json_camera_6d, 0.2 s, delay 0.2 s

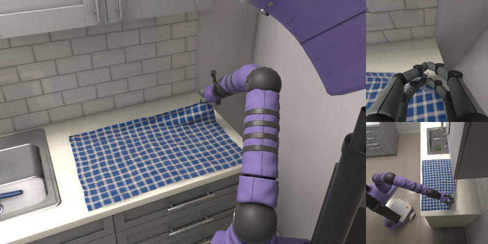R 108 -109 1577, -22 9 97, 96 -16 23, 0, tips 18 -3 147, 18 7 148, -18 5 147, -18 -10 148. Camera 1860, 0 -82 -57
{"arm": {"position": [0.108, -0.109, 1.577], "rotation": [-0.181, -0.982, 0.053, 0.958, -0.164, 0.233], "gripper": 0.000, "thumb": [0.018, -0.003, 0.147], "index": [0.018, 0.007, 0.148], "middle": [-0.018, 0.005, 0.147], "ring": [-0.018, -0.010, 0.148]}}

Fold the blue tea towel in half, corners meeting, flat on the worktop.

{"arm": {"position": [0.123, -0.032, 1.541], "rotation": [-0.181, -0.982, 0.058, 0.958, -0.163, 0.236], "gripper": 0.001, "thumb": [0.018, 0.013, 0.139], "index": [0.018, -0.018, 0.134], "middle": [-0.018, -0.018, 0.135], "ring": [-0.018, 0.015, 0.135]}}
